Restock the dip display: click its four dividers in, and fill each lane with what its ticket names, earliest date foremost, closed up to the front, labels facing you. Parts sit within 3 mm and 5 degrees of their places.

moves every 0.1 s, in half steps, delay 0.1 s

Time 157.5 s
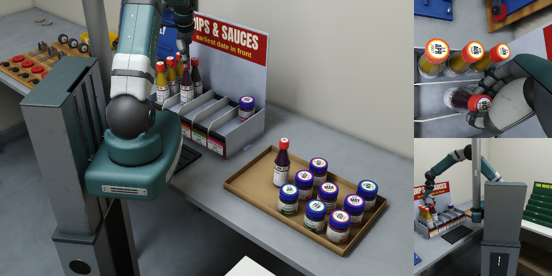C536 R475679615508590458497542590023t515530624i524567625m507569625e460579533

hold
hold
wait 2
R500498500500498500500
R500496500
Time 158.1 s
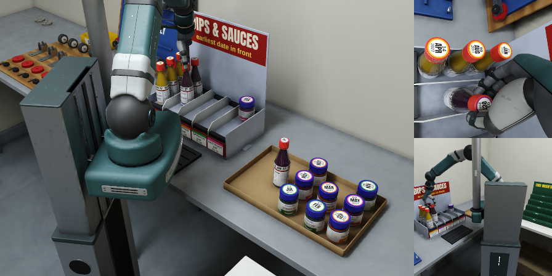C536 R475680615508590458497542591023t515530624i524567625m507569625e460580534

R500490500
R499490498502500499500
hold
R499498498502500499500
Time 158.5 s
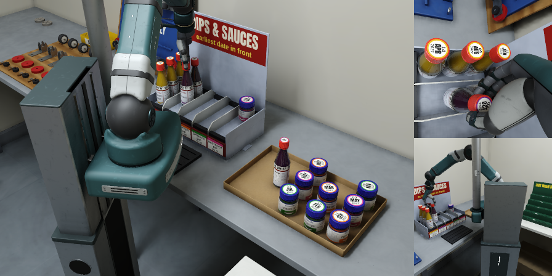C536 R475679615508591458496542591023t515530624i524567625m507569625e460579533

hold
R499500498
R499502498
R500502500
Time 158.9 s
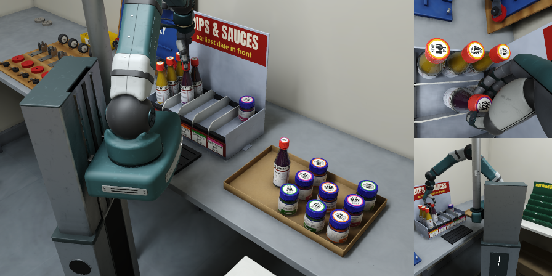C536 R475680615508591459496541591023t515530624i524567625m507569625e460579533

R500500500
hold
R499498498
hold
hold
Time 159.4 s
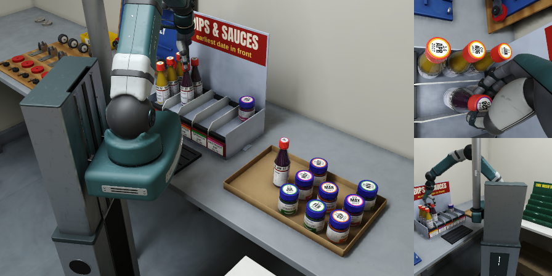C536 R475680615508591459496541591023t515530624i524567625m507569625e460579533

R500500500t501508498i499494498m500495498
Rt500503499i500498499m500498499
Rt500499500i500501500m500501500
Rt500497500i500503500m500503500
Rt500495500i500505500m500505500
Rt500490500i500508500m500507500
Rt500492501i500506501m500504501
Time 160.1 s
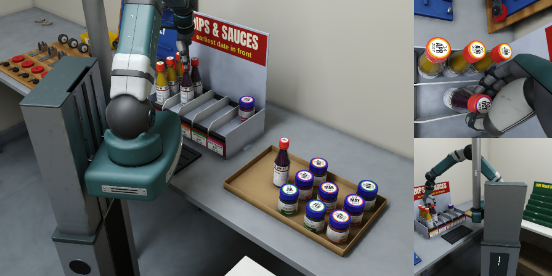C536 R475680615508591459496541591030t515526624i524570625m507572625e460579533

Ri500503501
hold
R500496500
R500492500
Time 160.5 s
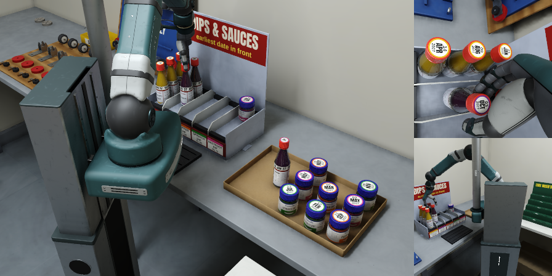C536 R475680615508591459496541591043t515518625i524576626m507576626e460579533

R499488503
R499482503
R499472503
R501462502
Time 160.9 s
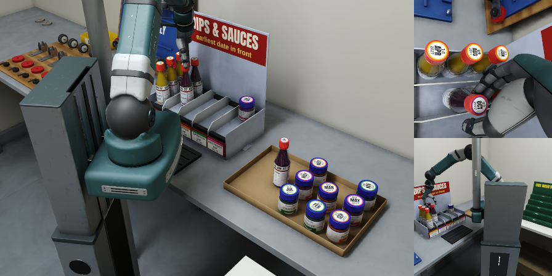C536 R475678615508591459496541591043t515518625i524576626m507576626e460579533

R501450502
R503442498500504500500
R521456478500528504500
R542476453499554510500
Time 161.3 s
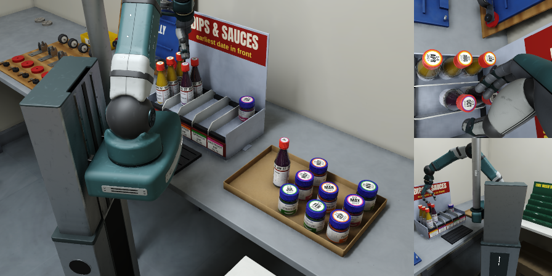C536 R475668616508591459497541591043t515518625i524576626m507576626e460576530

R558492434498572513500
R566500425499582514500
R567502422499588514500
R566502420499588514500
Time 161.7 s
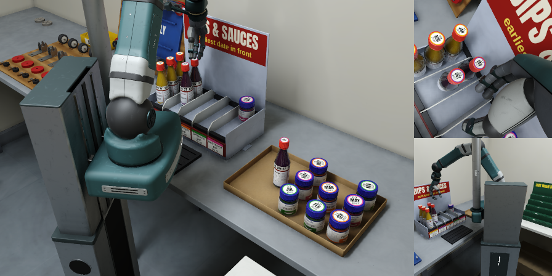C536 R485665603480590462537543582043t515518625i524576626m507576626e463570520

R566504420498586513500
R567506417498586513500
R565506418500588512500
R564504417500588512500
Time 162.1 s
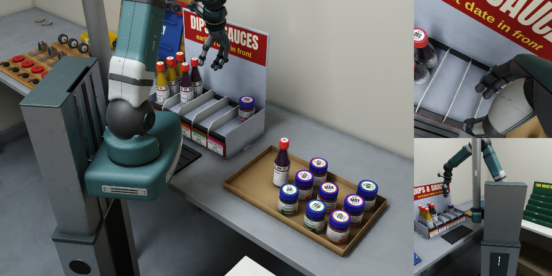C536 R497666587453587485575549544043t515518625i524576626m507576626e466566509

R561504416502588511500
R560506417501588509500
R560508417501588509500
R560508417501588509500
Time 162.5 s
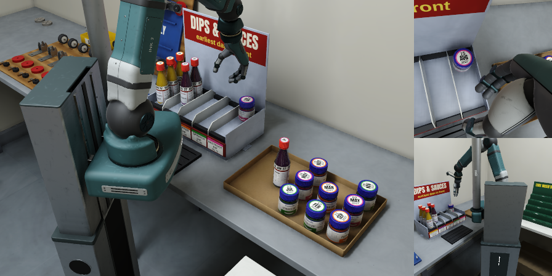C536 R510667571447583520583555490043t515518625i524576626m507576626e466562499

R555510417501588509500
R555510417501588509500
R554512420501588509500
R554512420500588507500
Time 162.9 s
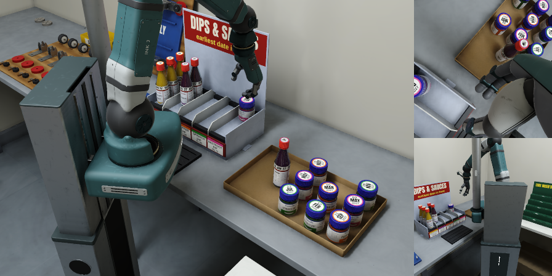C536 R522668555466579551556560443043t515518625i524576626m507576626e466561493

R553514421500588507500
R553514421500588507500
R552518424500588507500
R554522427499588505500
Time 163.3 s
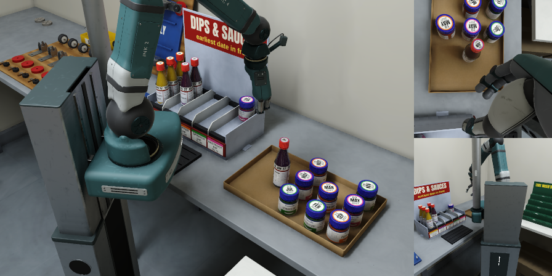C536 R535671539500578562507562422043t515518625i524576626m507576626e468561490

R552528431499586505500
R546534437499580505500
R535540453499568503500
R525542468499554503500
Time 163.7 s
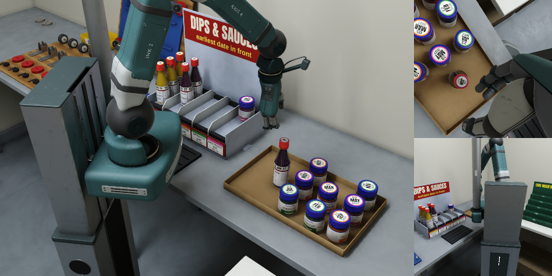C536 R547677524534579551457561433043t515518625i524576626m507576626e475563489

R511526484498530501500
R504508495500510500500
hold
hold
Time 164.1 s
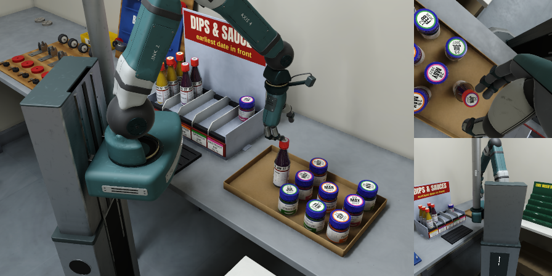C536 R550683519545580540441560446043t515518625i524576626m507576626e481565490

R500526500t500496500i500503500m500503500
R500550500
R500556500
R501550502
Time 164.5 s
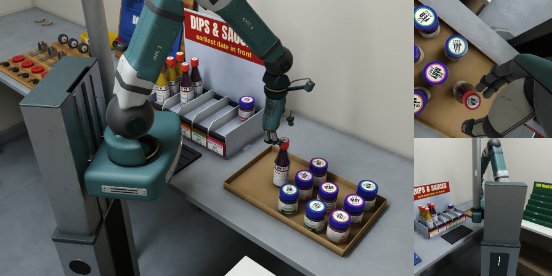C536 R550688519545580540441560446048t515515625i524578626m507578626e484566492

R498540501
R497530499
R500516500
hold
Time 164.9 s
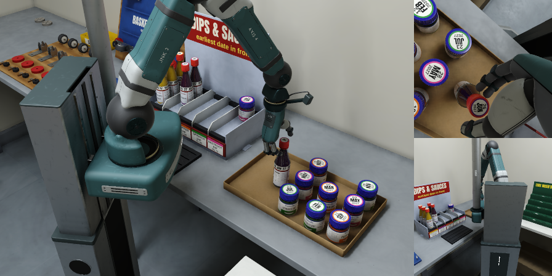C536 R550697519545580540441560446050t515514625i524579626m507579626e489570494

hold
hold
Rt500507500i500495500m500494500
hold
Ri500494500m500494500
